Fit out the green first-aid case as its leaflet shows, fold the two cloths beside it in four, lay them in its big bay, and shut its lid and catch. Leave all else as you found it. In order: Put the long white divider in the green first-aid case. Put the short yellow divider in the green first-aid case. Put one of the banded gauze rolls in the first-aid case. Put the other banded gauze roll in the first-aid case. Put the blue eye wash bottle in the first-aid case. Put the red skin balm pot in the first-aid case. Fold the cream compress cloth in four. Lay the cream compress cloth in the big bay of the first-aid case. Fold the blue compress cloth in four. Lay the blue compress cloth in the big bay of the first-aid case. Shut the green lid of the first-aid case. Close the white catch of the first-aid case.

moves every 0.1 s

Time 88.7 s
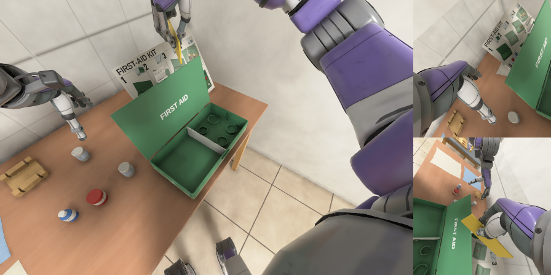C555 R482546355491598519409500459000t516540625i523555625m505553625r490543555e561534325 L424574315499600500533500406096t515512623i521394624m504394625r487393622e386544235 E475555

B499496495
hold
hold
Rt500516494m501491495
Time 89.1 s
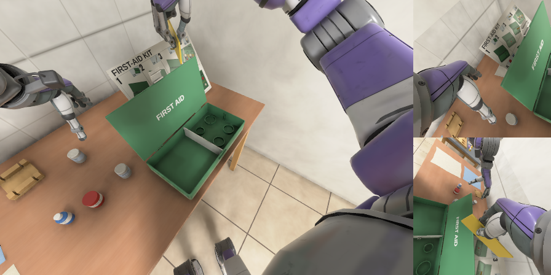C555 R482546355491598519409500459000t516540625i523555625m505553625r490543555e561534326 L424574315500600500533501406096t515512623i521394624m504394625r487393622e386544235 E475555

hold
hold
hold
hold
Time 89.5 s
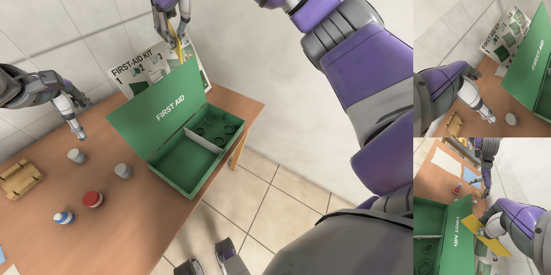C555 R482546355491598519409500459000t516540625i523555625m507553625r490543555e561534325 L424574315500600500533501406096t515512623i521394624m504394625r487393622e386544235 E475555

R507512497504507501500
R516525494508515503500
R524537492511521504500
R526543490512525505500
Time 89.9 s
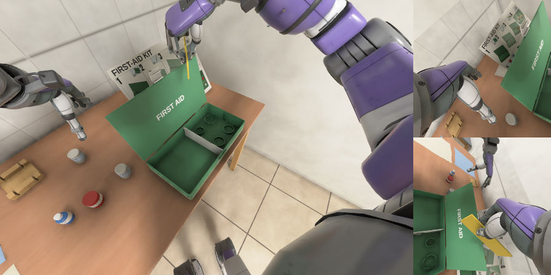C555 R490558353494594533402500481000t516540625i523555625m507553625r490543555e574540321 L424574315500600500533500406096t515512623i521394624m504394625r487393622e386544235 E475555

R523549489509525505500
R519551489505524504500
R516554491498525502500
R513554493492526502500
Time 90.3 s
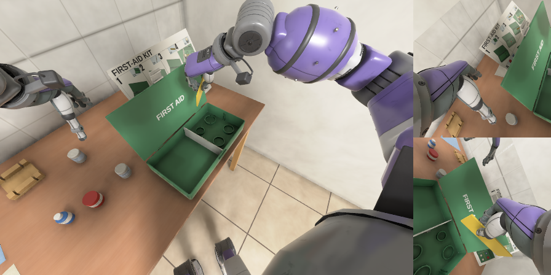C555 R497577349502592538401496514000t516540625i523555625m507553625r490543555e590548311 L424574315500600500533501406096t515512623i521394624m504394625r487393622e386544235 E475555

R511554495490525502500
R511555495490524501500e502516493
R510552495491523501500
R509549496492521501500
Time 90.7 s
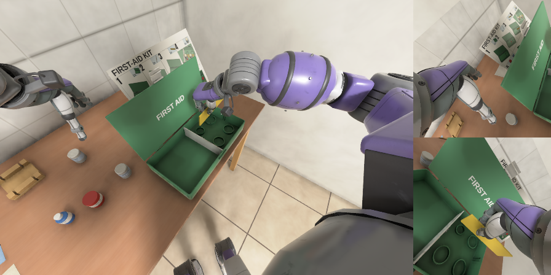C555 R503602346511597521414499551000t516540625i523555625m507553625r490543555e592555308 L424574315500600500533501406096t515512623i521394624m504394625r487393622e386544235 E475555

R506541497495514501500
R502529498
R501517499
hold
